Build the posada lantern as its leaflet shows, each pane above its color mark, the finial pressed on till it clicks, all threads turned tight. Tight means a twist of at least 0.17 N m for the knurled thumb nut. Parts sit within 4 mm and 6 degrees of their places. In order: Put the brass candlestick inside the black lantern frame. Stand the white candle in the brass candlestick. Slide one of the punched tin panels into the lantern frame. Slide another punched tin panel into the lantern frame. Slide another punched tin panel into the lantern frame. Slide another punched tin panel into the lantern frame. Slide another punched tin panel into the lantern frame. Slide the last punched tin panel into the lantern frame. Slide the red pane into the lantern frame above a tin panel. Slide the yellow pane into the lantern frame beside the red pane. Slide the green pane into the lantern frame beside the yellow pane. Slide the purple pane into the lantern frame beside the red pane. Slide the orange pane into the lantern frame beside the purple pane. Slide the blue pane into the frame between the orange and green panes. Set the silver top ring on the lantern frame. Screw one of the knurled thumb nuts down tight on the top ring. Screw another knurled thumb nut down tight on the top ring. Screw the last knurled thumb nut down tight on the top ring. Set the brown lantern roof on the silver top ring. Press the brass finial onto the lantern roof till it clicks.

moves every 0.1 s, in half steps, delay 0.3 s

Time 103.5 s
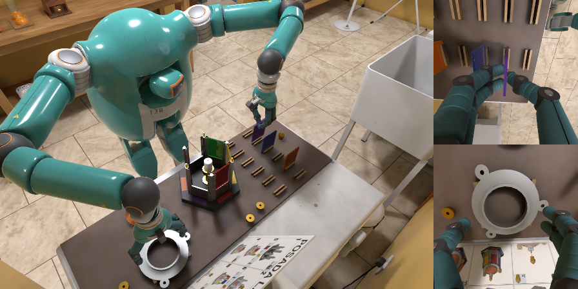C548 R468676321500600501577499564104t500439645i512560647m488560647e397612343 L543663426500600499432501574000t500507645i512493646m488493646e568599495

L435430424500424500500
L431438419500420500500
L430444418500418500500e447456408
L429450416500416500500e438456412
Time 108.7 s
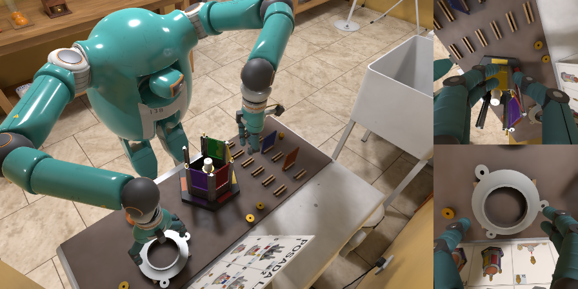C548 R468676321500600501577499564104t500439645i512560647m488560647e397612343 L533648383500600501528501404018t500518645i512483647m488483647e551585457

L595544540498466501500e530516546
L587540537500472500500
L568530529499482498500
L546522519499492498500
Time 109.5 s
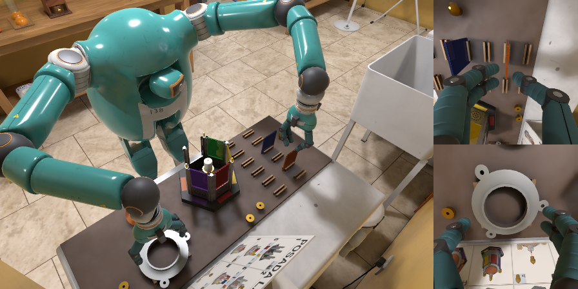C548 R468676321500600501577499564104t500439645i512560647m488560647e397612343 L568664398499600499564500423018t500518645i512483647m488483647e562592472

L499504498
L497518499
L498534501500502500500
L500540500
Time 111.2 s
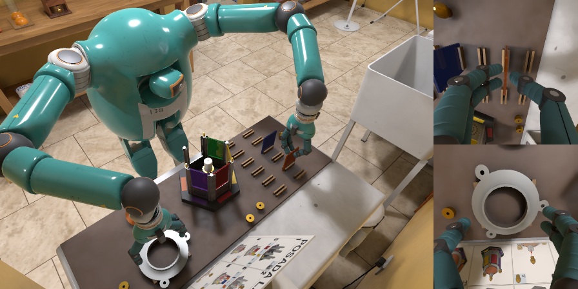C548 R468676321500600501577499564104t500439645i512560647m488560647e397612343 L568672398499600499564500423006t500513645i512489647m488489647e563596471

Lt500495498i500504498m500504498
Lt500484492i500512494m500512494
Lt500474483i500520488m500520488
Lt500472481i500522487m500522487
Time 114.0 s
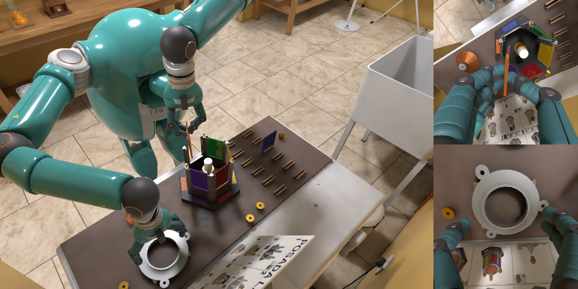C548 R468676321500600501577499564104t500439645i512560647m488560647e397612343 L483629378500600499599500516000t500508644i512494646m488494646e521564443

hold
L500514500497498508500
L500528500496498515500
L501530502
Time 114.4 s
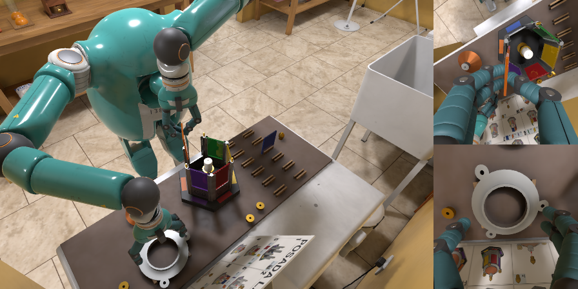C548 R468676321500600501577499564104t500439645i512560647m488560647e397612343 L483629378500600499599500516000t500508644i512494646m488494646e520564442

L501526502e506506499
L498526501e499502498
L498532501
L500552500
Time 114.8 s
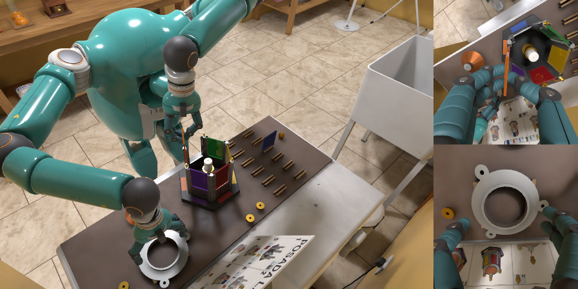C548 R468676321500600501577499564104t500439645i512560647m488560647e397612343 L483635378493600497598507517000t500508644i512494646m488494646e524567443

L502570499
L503572501
L500562500
L498544501
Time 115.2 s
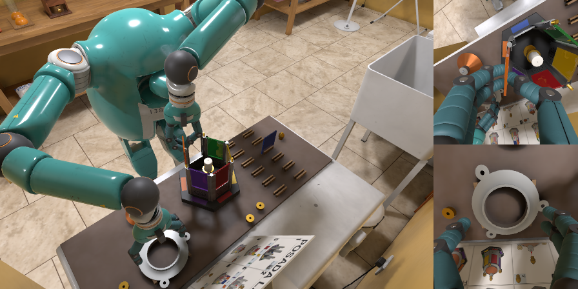C548 R468676321500600501577499564104t500439645i512560647m488560647e397612343 L482646378493600497598507517000t500508644i512494646m488494646e525570441

L498528501
L500512500
hold
hold
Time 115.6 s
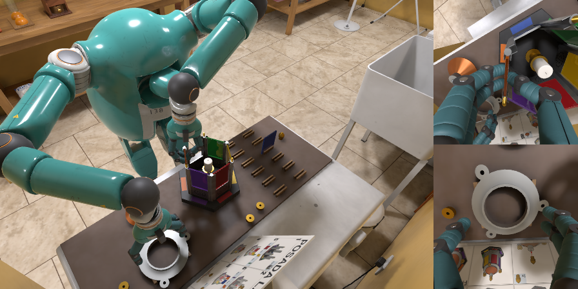C548 R468676321500600501577499564104t500439645i512560647m488560647e397612343 L482656378493600497598507517000t500508644i512494646m488494646e526575438

Lt500479488i500518491m500518491
Lt500493497i500506498m500506498
L500498500t500501500i500499500m500499500
Lt500502500i500498500m500498500
Lt500503500i500497500m500497500
L500494500t500503499i500496499m500496499
L500472500t500508500i500491500m500492500
L506450504500502500500t500506501i500492500
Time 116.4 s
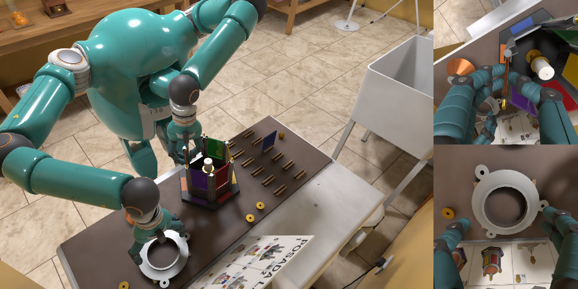C548 R468676321500600501577499564104t500439645i512560647m488560647e397612343 L482657378493600497598507517003t500511645i512491647m488491646e526575438

L535444519500516500500
L569452537499534498500
L595476549498546496500t500501500
L605502558498552496500m500499500
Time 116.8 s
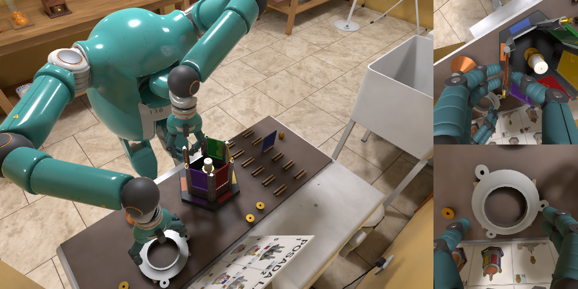C548 R468676321500600501577499564104t500439645i512560647m488560647e397612343 L485648380493600497599507512017t500518645i512483646m488484646e528571442

L607520561500554496500
L606526560500552496500
L605532558501550497500
L605534558501548497500e555526574
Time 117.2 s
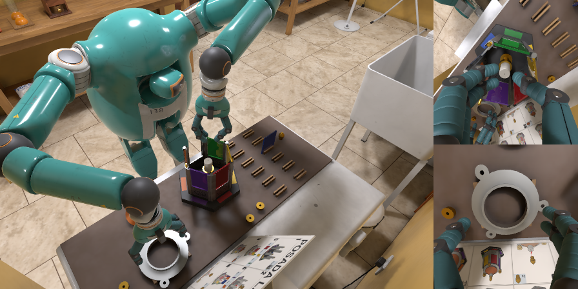C548 R468676321500600501577499564104t500439645i512560647m488560647e397613343 L507647392495600497597504475019t500518645i512482646m488483647e545572457

L605536558500546496500e547524575
L603538557498544496500e542528573
L598542557501540497500e536530569
L594540552501534497500
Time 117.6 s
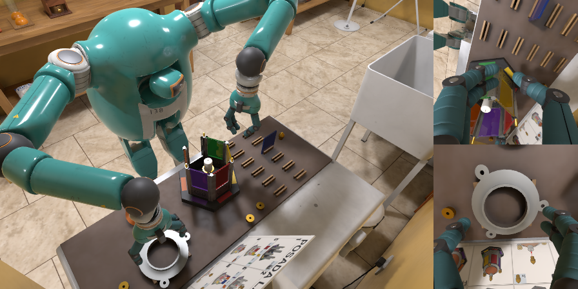C548 R468676321500600501577499564104t500439645i512560647m488560647e397612343 L530654405497600498582501443019t500519645i512482646m488483647e557578473

L573530539501522497500
L547524527502510499500
L523512512500504500500
L508502503
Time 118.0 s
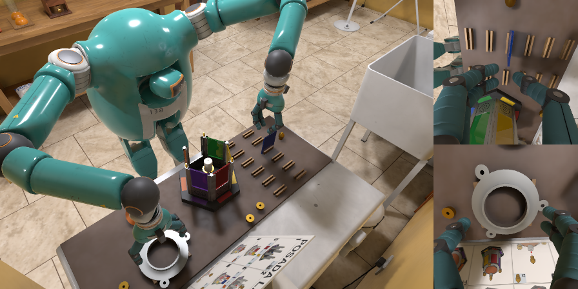C548 R468676321500600501577499564104t500439645i512560647m488560647e397612343 L549662416499600499566500425019t500519645i512482646m488483647e564585487

hold
hold
L499520498500502500500
L498540496
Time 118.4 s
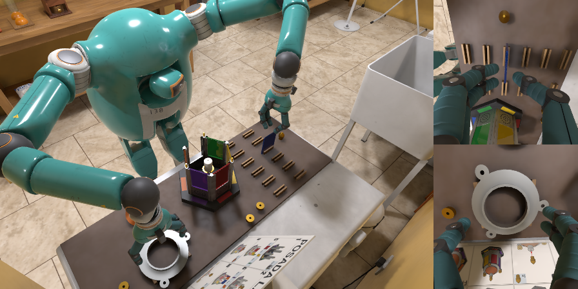C548 R468676321500600501577499564104t500439645i512560647m488560647e397612343 L552664418499600499564500423019t500519645i512482646m488483647e564586489

L499548498
L500540500499500498500
L500522500
L500506500
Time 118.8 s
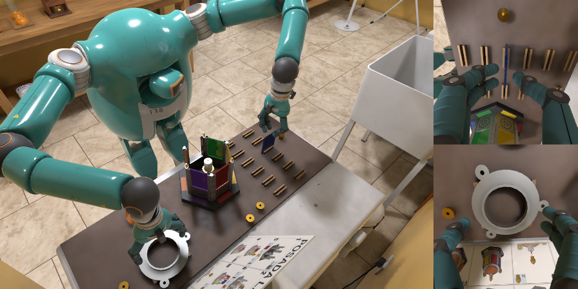C548 R468676321500600501577499564104t500439645i512560647m488560647e397613343 L552670417499600499564500423019t500519645i512482646m488483647e565589487

L500500500
hold
Lt500496500i500504500m500504500
Li500505500m500505500
Lt500496500
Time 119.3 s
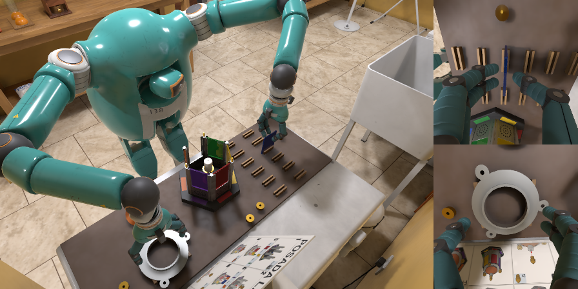C548 R468676321500600501577499564104t500439645i512560647m488560647e397612343 L552673417499600499564500423019t500519645i512482646m488483647e565590487

Lt500496500i500505500m500505500
Lt500496500i500505500m500505500
Lt500496500i500505500m500505500
Lt500496500i500505500m500505500
Lt500496500i500505500m500505500
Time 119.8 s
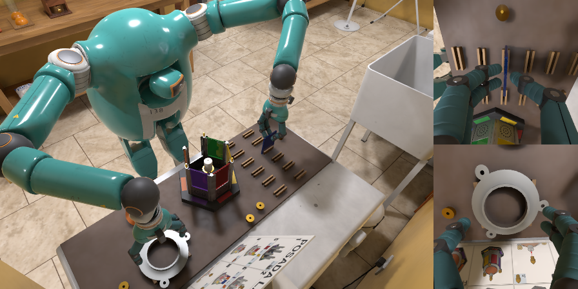C548 R468676321500600501577499564104t500439645i512560647m488560647e397612343 L552673417499600499564500423008t500514645i512488647m488488647e565590487

Lt500499500i500501500m500501500
Lt500489495i500508496m500509496
Lt500478487i500517491m500517491
Lt500471481i500523487m500523487
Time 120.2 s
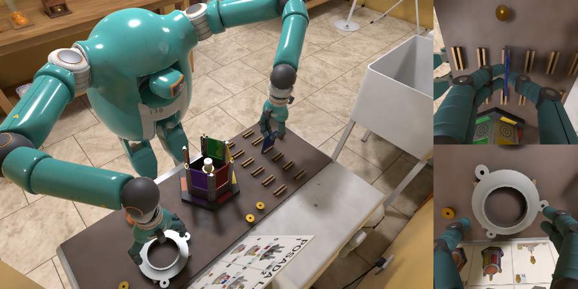C548 R468676321500600501577499564104t500439645i512560647m488560647e397612343 L552673417499600499564500423001t500511646i512492647m488492647e565590487

L500496500
L500476500
L497448497t500473483m500523487
L481420493e486460504
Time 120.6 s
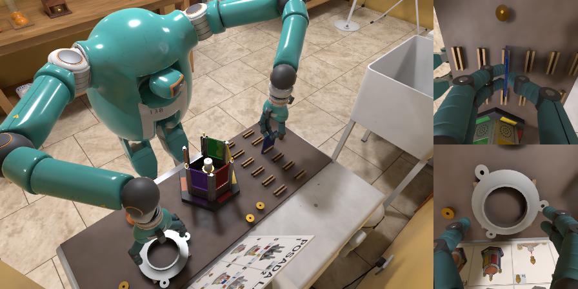C548 R468676321500600501577499564104t500439645i512560647m488560647e397612343 L552673417499600499564500423000t500508644i512493646m488493646e565590487

L463404486
L442404478
L424414473
L413424467
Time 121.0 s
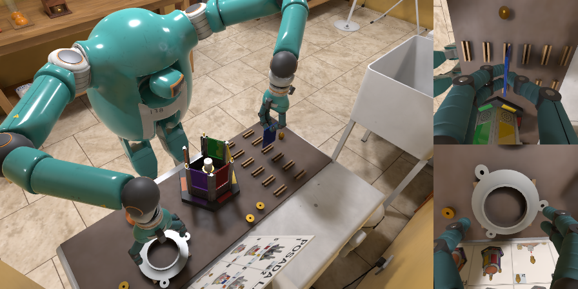C548 R468676321500600501577499564104t500439645i512560647m488560647e397612343 L548657416499600499564499423000t500508644i512493646m488493646e563582488

L405432464e463456447
L399442462e456456441
L395448462
L392454461
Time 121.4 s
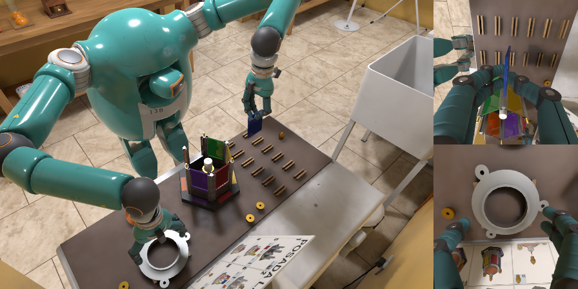C548 R468676321500600501577499564104t500439645i512560647m488560647e397613343 L530640409499600499563500423000t500508644i512493646m488493646e556573478

L392464461
L392474461
L398484463
L421496470
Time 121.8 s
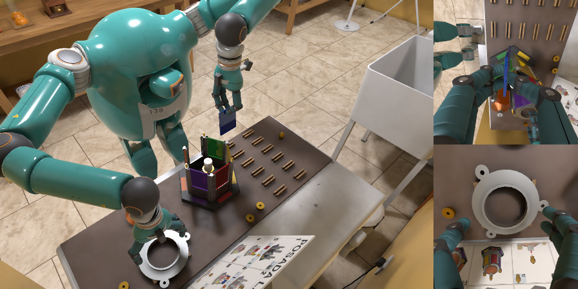C548 R468676321500600501577499564104t500439645i512560647m488560647e397613343 L507630400499600499563500423000t500508644i512493646m488493646e545566464

L447504480
L474506490
hold
hold
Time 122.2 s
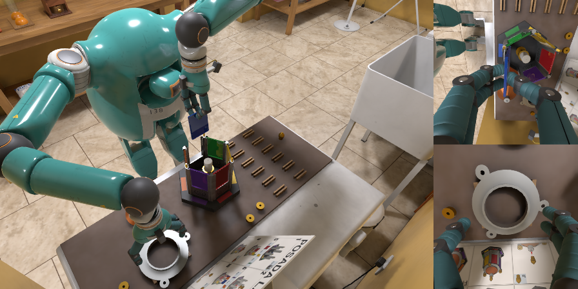C548 R468676321500600501577499564104t500439645i512560647m488560647e397612343 L489629394499600499563500423000t500508644i512493646m488493646e535564453

hold
hold
L500514500507500506500
L500530500514500511500
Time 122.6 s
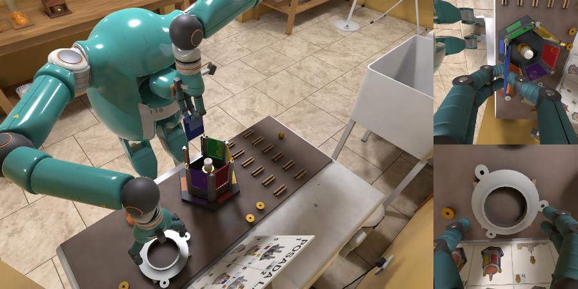C548 R468676321500600501577499564104t500439645i512560647m488560647e397612343 L488629393499600499563500423000t500508644i512493646m488493646e534564452

L501534497513502509500
L501528497
L498526501e501504497
L499530503
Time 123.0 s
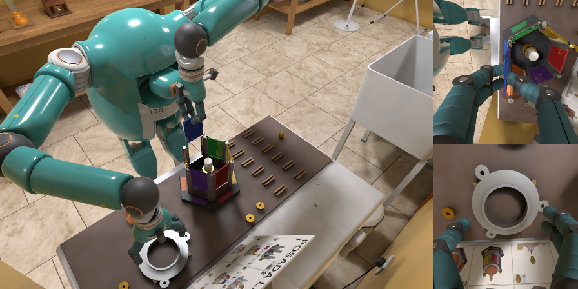C548 R468676321500600501577499564104t500439645i512560647m488560647e397613343 L488634393493600506563509423000t500508644i512493646m488493646e535569449

L500548500
L502568499
L500574500t500474484i500523487
L498566501
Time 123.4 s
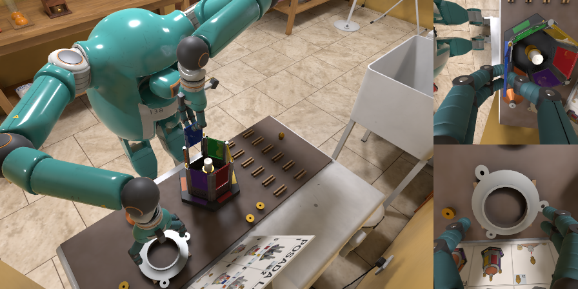C548 R468676321500600501577499564104t500439645i512560647m488560647e397613343 L488642393493600506563509423000t500508644i512493646m488493646e536571448

L500548500
L500530500
L500514500
hold
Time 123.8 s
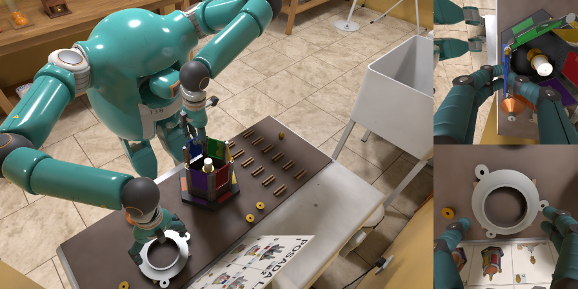C548 R468676321500600501577499564104t500439645i512560647m488560647e397613343 L488656393493600507563509423000t500508644i512493646m488493646e537578445

hold
R500518500 Lt500480489i500518491m500518491
R499536503 Lt500493497i500506497m500506497
R498544501 L500500500t500501500i500499500m500499500
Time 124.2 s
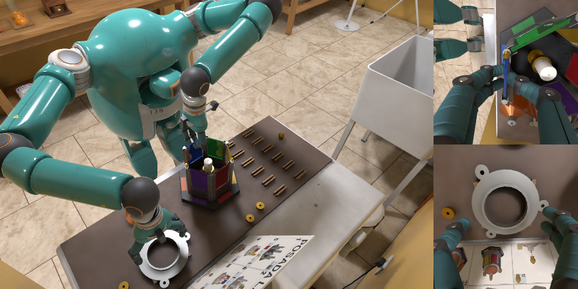C548 R468676321500600501577499564104t500439645i512560647m488560647e397613343 L488658393493600507563509422000t500508644i512493646m488493646e537578444

R500540500 Lt500502500i500498500m500498500
R500538500 Lt500503500i500497500m500497500
R500532500 Lt500504500i500496500m500496500
R500518500 Lt500508500i500493500m500493500
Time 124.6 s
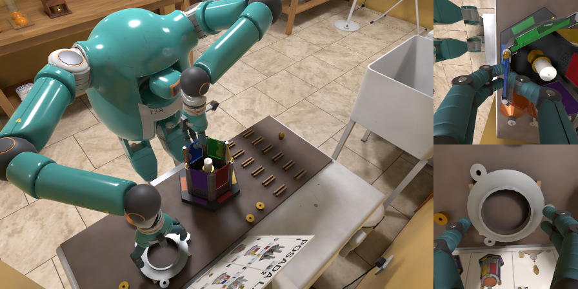C548 R467684321500600501577499564104t500439645i512560647m488560647e397617343 L488658393493600506563509423001t500510645i512491646m488491647e537578444

Lt500506501
hold
hold
Rt500502500i500496500m500495500 Lm500499500
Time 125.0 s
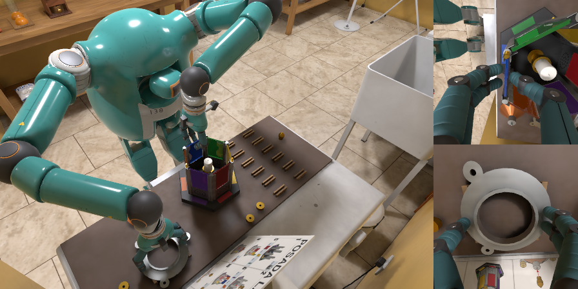C548 R467688321500600501577499564104t500439645i512560647m488560646e397618343 L488658393493600506563509422013t500516645i512486646m488486646e537578444

Ri500495500
R500504500m500494500
Ri500495500m500494500
Rt500502500i500494500m500494500
Rt500502501m500493501
Ri500494501m500493501
Ri500494501m500493501
Ri500494500
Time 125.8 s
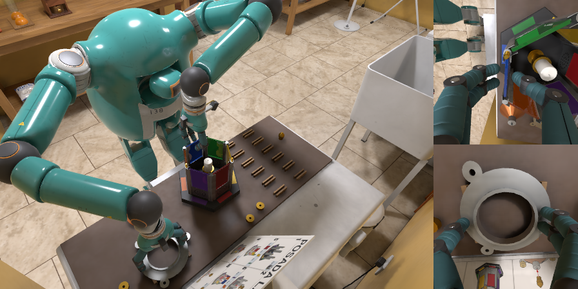C548 R468688321501600501577499564099t500437645i512554646m488553646e397619343 L488658393493600506563509423017t500518645i512484646m488484647e537578444

Rm500494500
Ri500495500
Ri500499500m500494500
Rm500494500
Rt500509501i500496501m500496501
Rt500516501i500490501m500491501
Rt500524501i500485500m500485500
Rt500524501i500483500m500483500 L500496500
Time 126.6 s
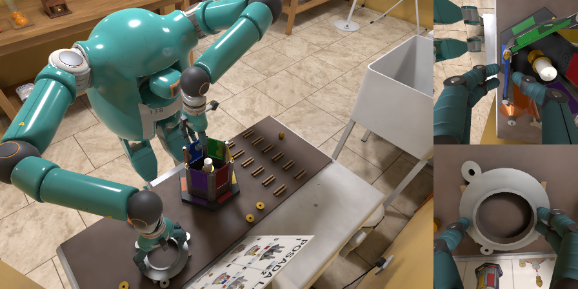C548 R468688321501600501577499564095t500438645i512550646m488550646e397618343 L488658393493600506563509423017t500518645i512484646m488484647e537578444

R500502500 L502474499
R500496500 L507450501500494500500
R500478500 L535442519501472497500
R502452504498498501500 L566448540499446494500
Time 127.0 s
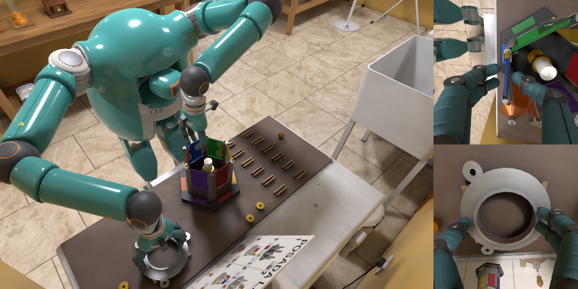C548 R468688321501600501577499564094t500439645i512550646m488550646e397618343 L488655393493600506563509423017t500518645i512484646m488484647e537577445

R506422513498494501500e501458502 L591466555500430491500e541456587
R510404522501490502500e503450503 L602486561500424491500e542466593
R518396534501482502500 L607496561501424493500
R524404548501476502500 L609504561499426494500
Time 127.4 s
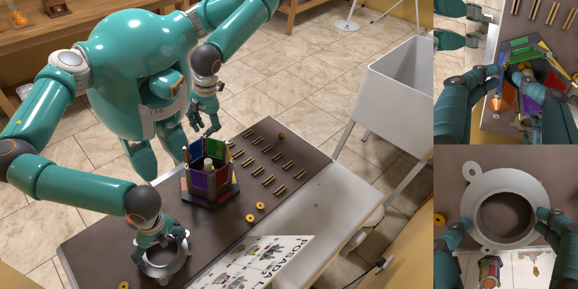C548 R468678322500600501576500565093t500439645i512549647m488549646e397614343 L501645401495600504586506449017t500518645i512484646m488484647e543569458

R533410562500470500500 L608502559499432494500
R537418573500464500500 L607504561499438494500
R542430582500458500500 L604504560498448496500
R543442586500456500500 L595504556498460496500e518512579
